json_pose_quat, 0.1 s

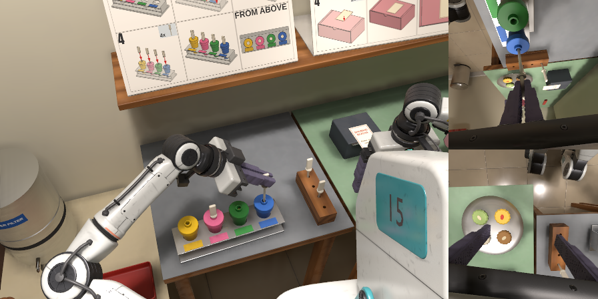R 422 -177 170, 0 0 -100, 0 100 0, 128. L 451 106 194, 16 -72 -68, 98 22 0, 6. Base. Camera -87 225 932, 66 -2 -75, -9 -99 -5
{"right": {"position": [0.422, -0.177, 0.170], "rotation": [0.000, 0.000, 1.000, 0.000], "gripper": 0.128}, "left": {"position": [0.451, 0.106, 0.194], "rotation": [0.312, 0.573, 0.715, -0.252], "gripper": 0.006}, "base": [0.000, 0.000, 0.000]}

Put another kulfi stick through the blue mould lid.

{"left": {"position": [0.450, 0.106, 0.168], "rotation": [0.311, 0.573, 0.715, -0.252], "gripper": 0.000}}
